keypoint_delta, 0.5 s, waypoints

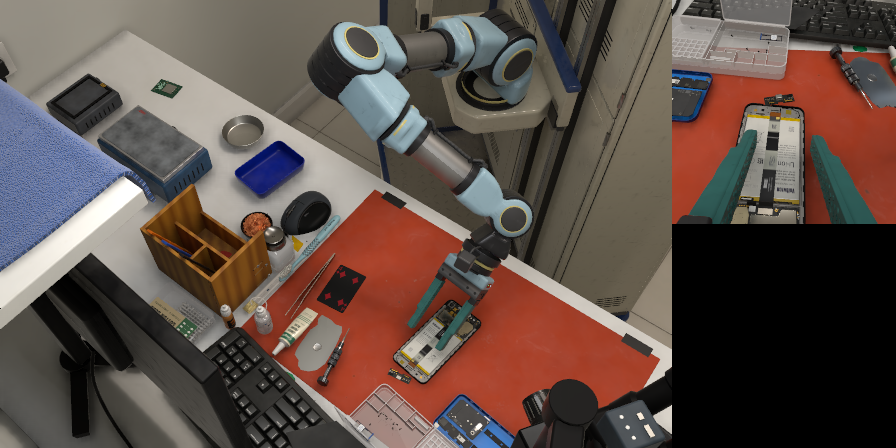R 107 1094 552, -54 64 -54, -71 0 70, 51. Camera 1892, -4 81 58, 100 5 0

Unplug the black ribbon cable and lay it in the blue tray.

R463507468
